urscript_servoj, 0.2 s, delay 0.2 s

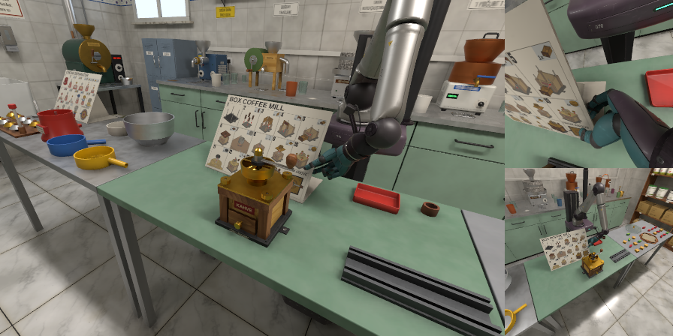R joints -21 37 -6 118 -30 60 -107, 357 -64 102, 27 -79 -55, -86 6 -50, 26, tips 15 27 125, 23 68 125, 6 68 125, -10 40 66, -21 39 60. Torso joints 668. Base. Camera 1017 100 419, -78 -44 -45, -51 86 4
servoj([-0.3695, 0.6541, -0.0982, 2.0584, -0.5319, 1.0394, -1.8761])
rq_move(186)
set_thumb([0.015, 0.027, 0.125])
set_index([0.023, 0.068, 0.125])
set_middle([0.006, 0.068, 0.125])
set_ring([-0.010, 0.040, 0.066])
set_little([-0.021, 0.039, 0.060])
set_torso([0.668])
set_base([0.000, 0.000, 0.0000])

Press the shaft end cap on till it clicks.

rq_move(218)
set_thumb([0.015, 0.033, 0.125])
set_index([0.023, 0.062, 0.125])
set_middle([0.006, 0.060, 0.125])
set_base([0.000, 0.000, -0.0002])
